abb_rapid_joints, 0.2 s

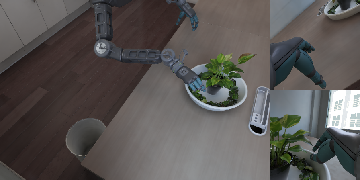R joints 21 42 -17 90 -18 -43 94, 705 -471 848, 75 -3 -66, 47 -67 57, 2, tips 15 34 124, 16 60 126, 6 44 74, -10 40 66. L joints 58 22 -69 119 30 -99 72, 459 -17 854, 0 -2 -100, -99 10 0, 96, tips 15 12 123, 21 -106 124, 4 -106 125, -13 -107 122. Torso joints 223. Base. Camera 743 -1125 1558, -34 55 -77, 87 49 -4
T_ROB_R: MoveAbsJ [20.9,42.1,-16.6,89.6,-17.8,-42.7,93.6], vmax, fine, tool0;
T_ROB_R: g_MoveTo 2.1;
T_ROB_R: Set_thumb [15.1,34.4,124.2];
T_ROB_R: Set_index [16.0,59.5,125.7];
T_ROB_R: Set_middle [6.3,43.7,74.0];
T_ROB_R: Set_ring [-9.9,40.3,66.4];
T_ROB_L: MoveAbsJ [58.3,22.3,-69.3,118.6,29.7,-99.5,71.6], vmax, fine, tool0;
T_ROB_L: g_MoveTo 96.0;
T_ROB_L: Set_thumb [15.0,12.0,123.1];
T_ROB_L: Set_index [21.1,-105.6,124.2];
T_ROB_L: Set_middle [4.0,-106.2,125.3];
T_ROB_L: Set_ring [-12.6,-106.9,121.5];
Set_torso [223.4];
Set_base [0.0,0.0,0.0];

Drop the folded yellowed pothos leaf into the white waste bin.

T_ROB_R: MoveAbsJ [22.0,40.8,-17.7,87.0,-19.4,-41.3,93.1], vmax, fine, tool0;
T_ROB_R: g_MoveTo 2.0;
T_ROB_R: Set_thumb [15.1,34.6,125.0];
T_ROB_R: Set_index [15.9,59.7,125.8];
T_ROB_R: Set_middle [6.3,43.7,73.9];
T_ROB_R: Set_ring [-10.0,40.3,66.5];
Set_base [-0.1,0.0,0.0];
